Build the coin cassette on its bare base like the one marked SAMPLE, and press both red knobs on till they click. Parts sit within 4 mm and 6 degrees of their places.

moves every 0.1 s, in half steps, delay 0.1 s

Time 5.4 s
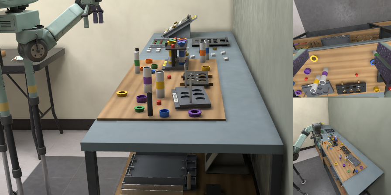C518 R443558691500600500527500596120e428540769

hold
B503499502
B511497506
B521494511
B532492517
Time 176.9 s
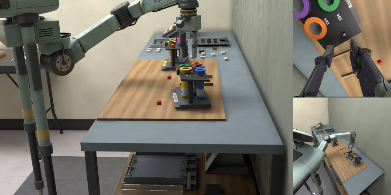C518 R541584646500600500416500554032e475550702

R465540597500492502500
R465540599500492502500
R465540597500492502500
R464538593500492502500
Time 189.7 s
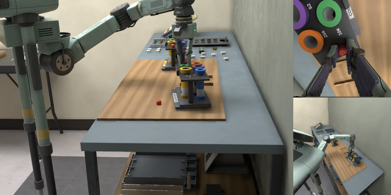C518 R538590639501600500410501543016e476551702

hold
R500514498
R500506498
R500500498
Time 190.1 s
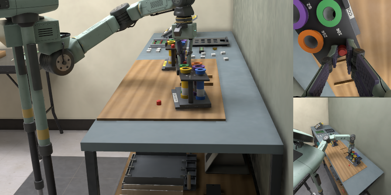C518 R538590639501600500410501543016e476551702

R500498498
hold
hold
R500496498500500502510
hold
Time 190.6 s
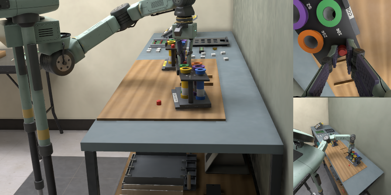C518 R538590639500600500410500543016e477551702

hold
hold
R500490502
R498472500
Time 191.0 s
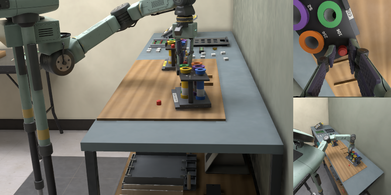C518 R538589639499600500410500543026e477550701

R492454491500500498506
R482448477
R463462457
R445494436e496480486
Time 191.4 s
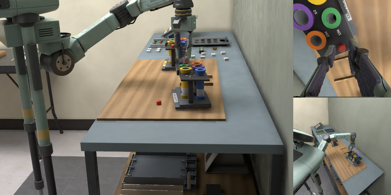C518 R536581637500600500410500543026e476547699

R435516423e500486486
R432524420e515506481
R435534423e527526481
R445554436
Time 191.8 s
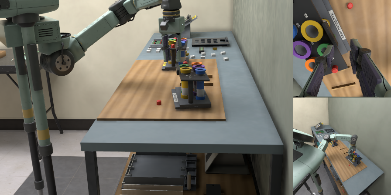C518 R523582621501600500410501543032e477544696

R453570445
R462578455
R473574468
R480564477
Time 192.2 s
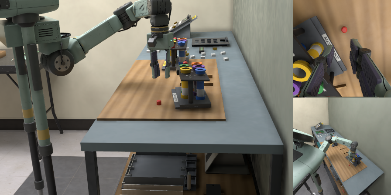C518 R513595610501600500410500543032e481550693

R490544485
R495526493
R498514498
hold
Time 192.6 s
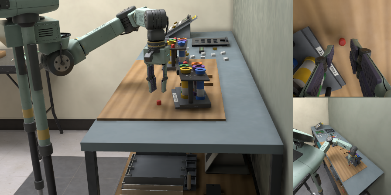C518 R509606606500600500410500543032e483554692

R500500500
hold
hold
R500518500
R500536502
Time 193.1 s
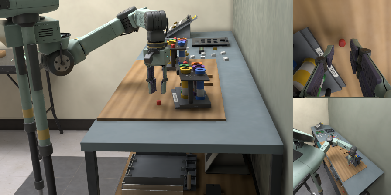C518 R509607606500600500410500543032e484554692

R500544502
R500540500
R500530500
R500520500500500500468
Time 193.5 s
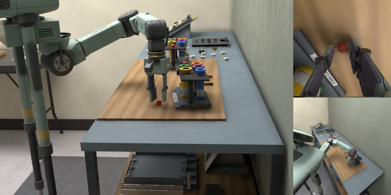C518 R509616606500600500410500543032e485558693

R500510500
hold
R500502500
hold
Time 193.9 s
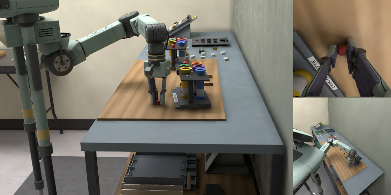C518 R509617606500600500410500543017e485559693

hold
hold
hold
R500480500
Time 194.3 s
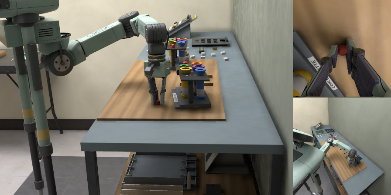C518 R509617606500600500410500543016e485559693

R504458499
R515436495
R525422490
R536412486
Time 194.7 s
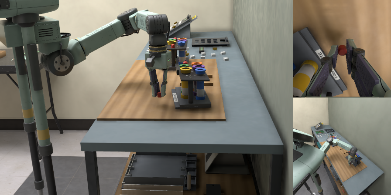C518 R512605605500600500410500543016e484554691

R544410483
R552412482
R559418478
R569438475
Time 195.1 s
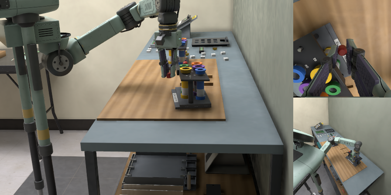C518 R523586601499600500410500543016e485547680

R573460474
R567478477
R554492483
R537502488
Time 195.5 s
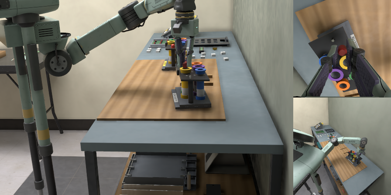C518 R537580596499600500410499543016e488547667

R519508493
hold
hold
R500502500
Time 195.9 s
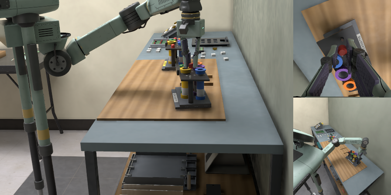C518 R539581595500600500410500543016e489547665

hold
hold
hold
R494514491
R491528481
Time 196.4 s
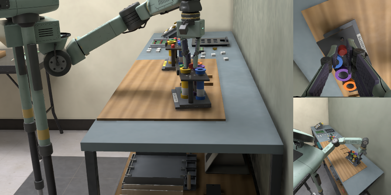C518 R539582595500600500410500543016e489547666

R494528485
R499520494
R500512502
R500510502
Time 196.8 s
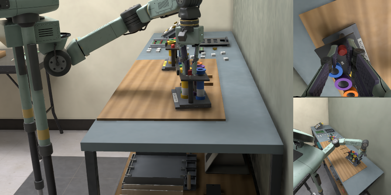C518 R538587593500600500410500543016e490549666

R500512500
R500516500
R500518500
R500520500
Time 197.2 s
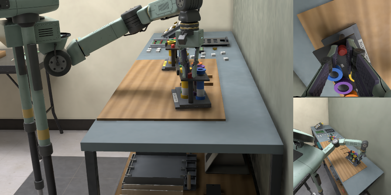C518 R538589593501600500410501543016e490551667

R500524500
R502528500
R500526500
hold
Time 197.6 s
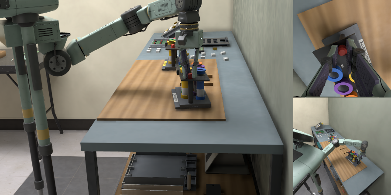C518 R538590593502600500410502543016e490551667

hold
R500514500
R500506498
R500500498
R500498498
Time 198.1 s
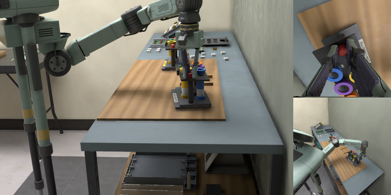C518 R538590593501600500410501543016e490551667

hold
hold
R500498498500502502510
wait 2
R498498500
